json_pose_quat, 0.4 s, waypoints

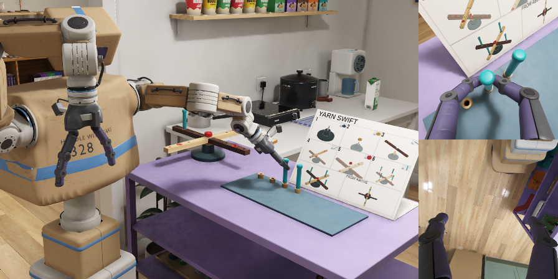R 373 -289 326, 0 0 -100, 0 100 0, 126, tips 0 -74 146, 0 74 147. L 456 565 93, 52 46 -72, 66 -75 0, 9, tips 0 12 145, 0 -13 146. Base. Camera 1128 -962 705, -52 80 -30, 83 55 1
{"right": {"position": [0.373, -0.289, 0.326], "rotation": [0.001, 0.000, -1.000, 0.000], "gripper": 0.126, "thumb": [0.000, -0.074, 0.146], "index": [0.000, 0.074, 0.147]}, "left": {"position": [0.456, 0.565, 0.093], "rotation": [0.133, -0.866, -0.328, -0.353], "gripper": 0.009, "thumb": [0.000, 0.012, 0.145], "index": [0.000, -0.013, 0.146]}, "base": [0.000, 0.000, 0.000]}

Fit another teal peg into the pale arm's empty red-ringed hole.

{"right": {"rotation": [0.000, 0.000, -1.000, 0.000]}, "left": {"position": [0.456, 0.564, 0.126], "rotation": [0.130, -0.868, -0.328, -0.350], "gripper": 0.000, "thumb": [0.000, -0.011, 0.133], "index": [0.000, 0.021, 0.125]}}
